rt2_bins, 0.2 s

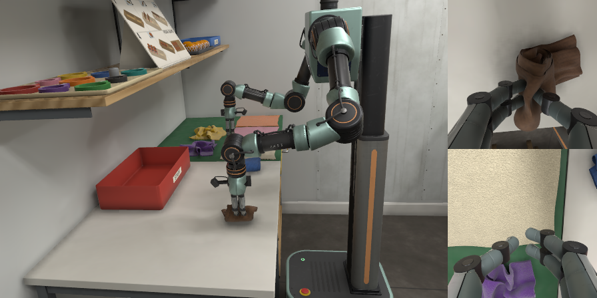R 485 -240 104, 0 0 -100, 1 100 0, 8, tips 0 -13 145, 12 12 147, -12 11 146. L 364 437 53, 0 -18 -98, 3 -98 18, 7, tips 0 22 146, 12 -3 147, -12 -3 147. Base. Camera 207 1479 630, 17 -93 -32, -98 -16 -7

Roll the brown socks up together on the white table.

0 128 128 128 128 128 128 240 128 128 128 128 128 128 128 128 128 128 127 134 152 129 134 255 128 128 128 128 128 128 128 128 128 128 128 128
